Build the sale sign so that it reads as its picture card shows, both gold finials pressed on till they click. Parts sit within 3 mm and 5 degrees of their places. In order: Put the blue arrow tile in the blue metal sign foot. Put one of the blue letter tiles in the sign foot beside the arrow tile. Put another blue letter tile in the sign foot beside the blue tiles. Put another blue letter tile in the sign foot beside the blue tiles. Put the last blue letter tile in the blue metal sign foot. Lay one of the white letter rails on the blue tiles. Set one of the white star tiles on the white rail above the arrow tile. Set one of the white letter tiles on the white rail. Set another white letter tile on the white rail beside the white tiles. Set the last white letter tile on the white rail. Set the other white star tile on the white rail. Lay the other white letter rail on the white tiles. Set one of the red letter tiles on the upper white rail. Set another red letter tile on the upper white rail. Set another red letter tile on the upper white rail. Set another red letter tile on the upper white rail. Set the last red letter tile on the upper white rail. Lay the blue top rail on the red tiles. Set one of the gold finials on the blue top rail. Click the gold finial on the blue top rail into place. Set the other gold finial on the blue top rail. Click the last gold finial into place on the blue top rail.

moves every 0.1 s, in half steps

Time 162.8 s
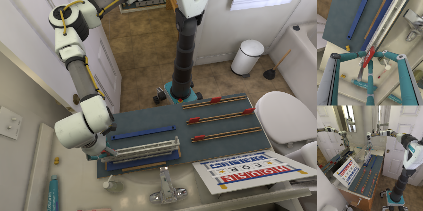C562 R442675291499600503514503401023t500480699i514510699m485510698e426588380

Rt500499501
R502484501i502500500m498500500
R503464500m499500500
R515444505i501500500
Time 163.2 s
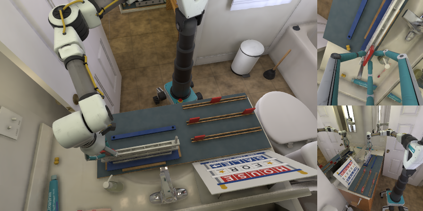C562 R442671291499600503514503401026t500480700i517510699m483510699e426587380

R534432519
R564440536
R591460551
R610482562
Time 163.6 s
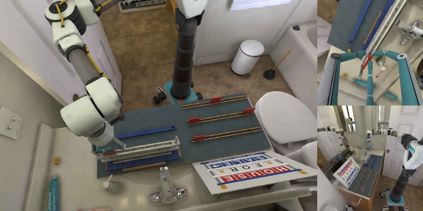C562 R453663297499600503514503401027t500480700i517510699m483510699e424585382

R619494567500498500500m499500501
R620498568e497494500
R620498568
R620496568500500497500
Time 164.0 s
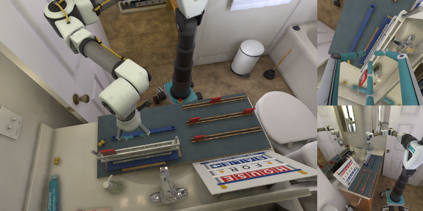C562 R474662308498600502515502401027t500480700i517510699m482510700e423585383

R620498568
R619506567
R616518565
R613538562
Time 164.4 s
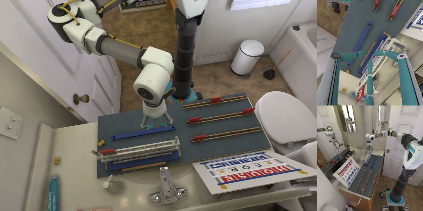C562 R495665319499600502515502401027t500480700i517510699m482510700e426586379

R605558558498500499500
R597574556
R592582552e537528469
R589586550
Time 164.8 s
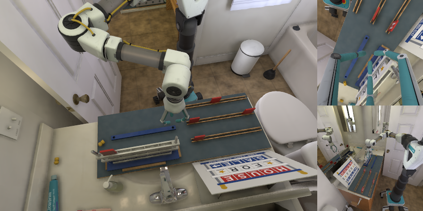C562 R510676327499600501515501401027t500480700i517510699m482510700e433591373

R589588550498498499500
R588588551
R588588551
R589588550
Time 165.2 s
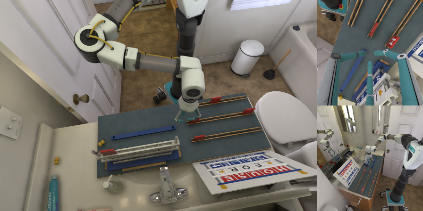C562 R528694337499600501515501401027t500480700i517510699m482510700e443598366

R589588550498500499500e566552472
R580578545
R564562536
R543540526
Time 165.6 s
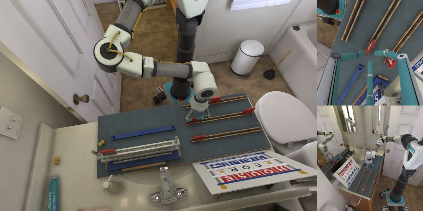C562 R541708344499600501515501401027t500480700i517510699m482510700e455607362

R522520514
R508506506498500499500
hold
hold
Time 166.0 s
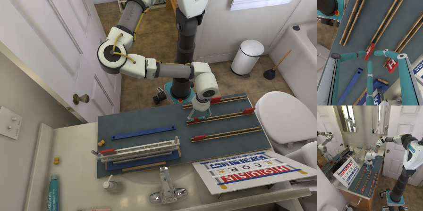C562 R543709345500600500515500401027t500480700i517510699m482510700e457610361

hold
hold
hold
R499498502
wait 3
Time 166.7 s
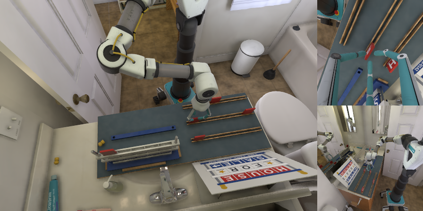C562 R543709344500600500515500401027t500480700i517510699m482510700e457610361

R503516503
R503532503
R503546503
R502544504
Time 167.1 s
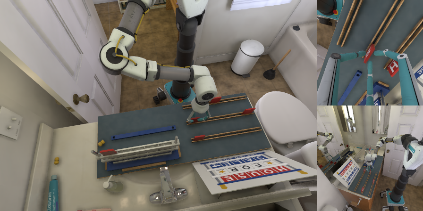C562 R543715344500600500515500401027t500480700i517510699m482510700e458612362

R500530503
hold
hold
Rt500503500i498499500m503498500
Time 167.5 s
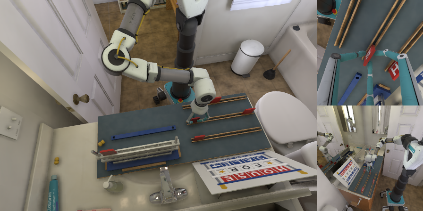C562 R543718344500600500515500401027t500480700i517510699m482510700e459614362

Rt500505500i496498500m505497500
Rt500505500m505497500
Rt500505500i496498500m505497500
Rt500504500i496498500m504498500
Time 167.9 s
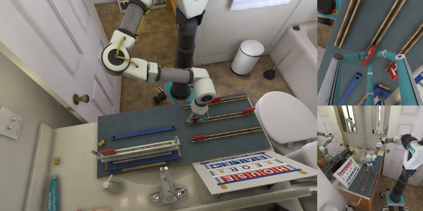C562 R543718344500600500515500401014t500487700i512507699m488507700e459614362

Rt500505498i495497498m507497497
Rt500516493i480488491m521488490
Rt500526488i470482484m531481483
R500494503t500525489i475483486m524482486
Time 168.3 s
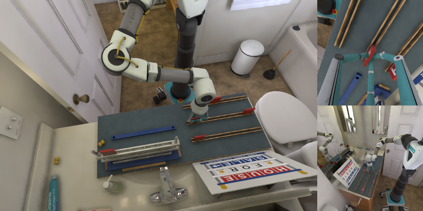C562 R543718344500600500515500401003t500490698i505505697m496505697e459614362

R500476503i478483488m522482488
R499450502t500523491i479483488m521481488
R488420495i479482488e473456498
R474398488t500522491i480482489m520481488e459442502
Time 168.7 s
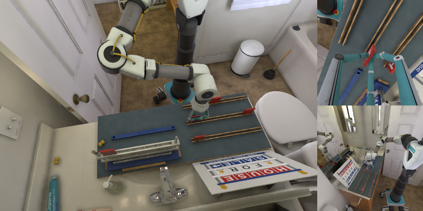C562 R542709344500600500515500401002t500490698i505505697m497505697e457611362

R451394477i481483489m518481489
R431402467i482483490m517481490
R417414458t500521492
R410420455502500501500i483482490m517480490
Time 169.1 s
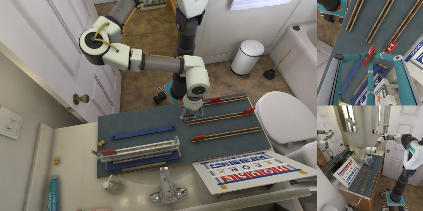C562 R529692337500600500515500401002t500489698i505505697m496504697e446600365

R408420453m516480489
R408422453t500521492i480487490m521486489
R408422453t500520493i482488491m519487490
R408422453t500519493i483488491m518487490
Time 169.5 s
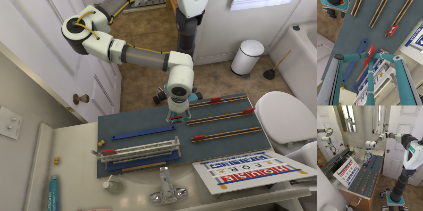C562 R513679328500600500516500401002t500489698i505505697m497505697e435593372

R407426452502500501500t500517494i484488492m516487491
R404432449t500516494i485489493m515488492e459468536
R401448444i486490493m514488492e464472533
R396464440t500515495m514489493
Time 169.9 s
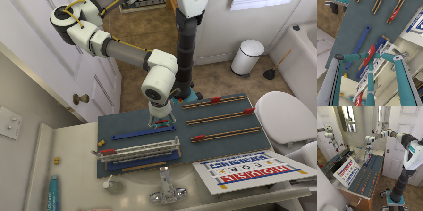C562 R495668319500600501516501401003t500489698i505505697m496505697e427587378

R394482436
R394494433
R394502433i487490493m513489493
R394506433t500514495i487490494m512489494
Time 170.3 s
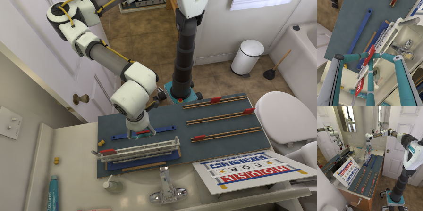C562 R476668306500600502516502401003t500489698i505505697m496505697e424586381

R394504433i488491494
R398504434500500503500
R415504446t500513495m511490494
R436502461
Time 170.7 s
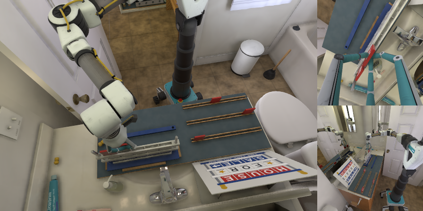C562 R459669295500600502516502401003t500489698i505505697m496505697e426587380

R464498480
Rt500514495m512489493
R499496502t500515495i487490493m513489493
hold
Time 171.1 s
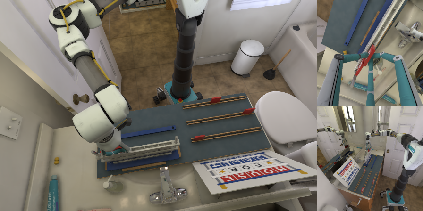C562 R456669293499600502516502401003t500489698i505505697m496505697e426587379

hold
hold
R502496504
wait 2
R502498504501502498500
R502500504504502498500
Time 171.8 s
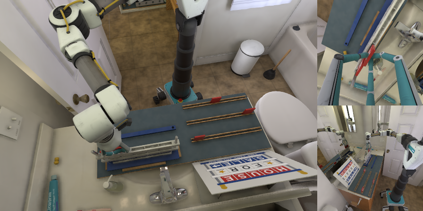C562 R456669293500600502515502401003t500489698i505505697m496505697e426587379

R502508504504502498500
R502516504e510500488
R502520504
R502520504
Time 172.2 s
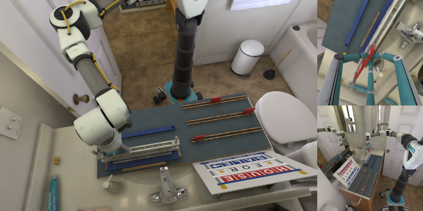C562 R456673293500600504514504401003t500489698i505505697m496505697e427587378

R502514504
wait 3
Rt500507498i494495497m506494497
Rt500501500i500500501m500500501
Rt500499500i501500500m499500500
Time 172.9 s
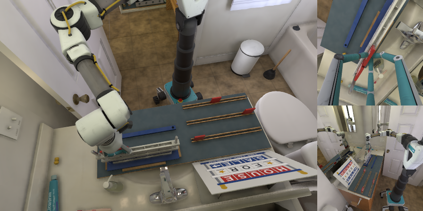C562 R456674293500600504514504401005t500488699i506506698m495506698e427588378

Rt500499500i501501500m499501500
Rt500498499i502501499m498501499
Rt500498500i502501500m498501500
Rt500493500i508503501m490504501
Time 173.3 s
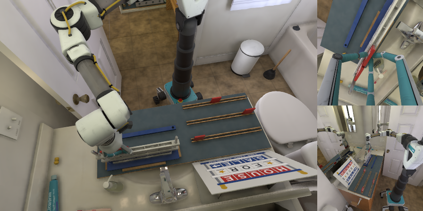C562 R456674293500600504514504401010t500485699i508507697m493507698e427588378

Ri508503502m490503502
Ri507503501m492503501
Rt500499501i504501501m496501501
R502486504
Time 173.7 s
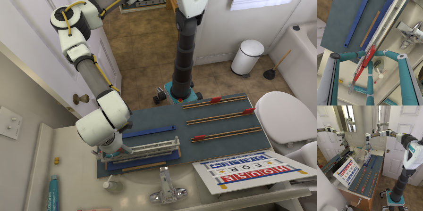C562 R456674293500600504514504401027t500479699i517510699m483510699e427588378

R502464501
R510442506
R527426518i501501500
R553434537
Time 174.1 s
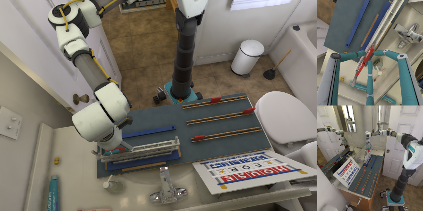C562 R458665295500600504514504401027t500479700i517510699m483510700e427586379

R581456556
R599478569
R608492577
R613498578
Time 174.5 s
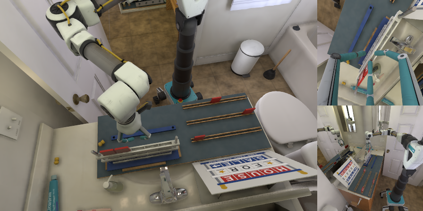C562 R473661304500600503514503401028t500479700i518510699m483510700e425585381

R615498577e505500494
R615504575e512498486
R616514567498500499500
R615532556
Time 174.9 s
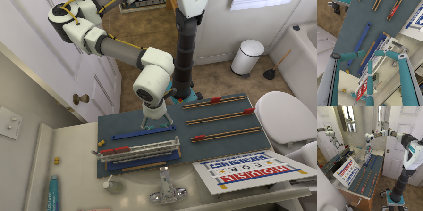C562 R495663318500600503514503401028t500479700i518510699m483510700e427585378

R613550544
R612564532
R610572525
R611570527
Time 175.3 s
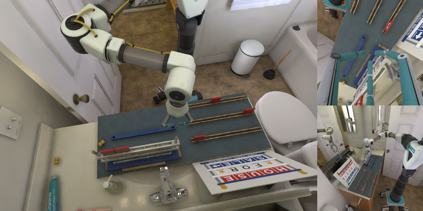C562 R515675323500600503514503401028t500479700i518510699m483510700e436590370

R613564531e567528455
R618554535498500499500
R619544536
R622538541
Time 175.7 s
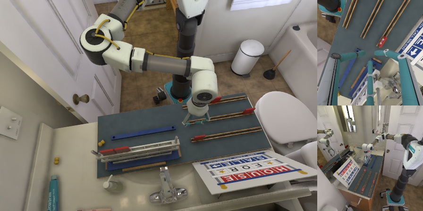C562 R536684329500600503514503401028t500479700i518510699m483510700e450595361

R622536541
R624534543498498499500
R623534544e598530471
R623532544
